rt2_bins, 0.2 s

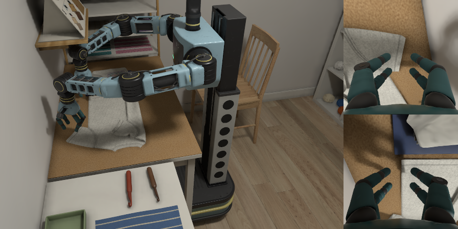R 566 -165 834, 0 0 -100, -100 1 0, 40, tips 19 -28 131, 19 28 131, -19 28 131, -19 -28 131. L 625 100 834, 8 -3 -100, 92 -38 9, 40, tips 19 28 131, 19 -28 131, -19 -28 132, -19 28 131. Base. Camera 405 1158 1640, -17 -78 -60, -98 21 0

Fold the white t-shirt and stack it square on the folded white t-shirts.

0 126 128 129 128 128 128 164 128 128 128 128 128 128 128 128 128 128 128 128 126 128 129 128 128 128 164 128 128 128 128 128 128 128 128 128 128 128 128 127 128 128
